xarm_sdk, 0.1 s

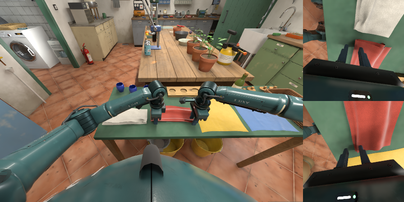R 430 -229 828, 0 0 -100, 100 -2 0, 32. L 435 -23 828, 0 -1 -100, 100 -3 0, 31. Base. Head 0 45. Camera 111 0 1297, 71 0 -71, 0 -100 0
right.set_servo_cartesian([430.3, -229.2, 827.9, -179.7, 0.3, 88.9])
right.set_gripper_position(248)
left.set_servo_cartesian([435.3, -23.5, 828.1, -179.8, 0.4, 88.5])
left.set_gripper_position(241)
base.move(0.0, 0.0, 0.0)
head.move(0.0, 45.0)

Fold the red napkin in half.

right.set_servo_cartesian([431.3, -229.2, 826.8, -179.7, 0.3, 88.9])
left.set_servo_cartesian([435.3, -23.5, 827.1, -179.7, 0.4, 88.5])
base.move(-0.1, -0.1, 0.0)
head.move(0.1, 44.8)
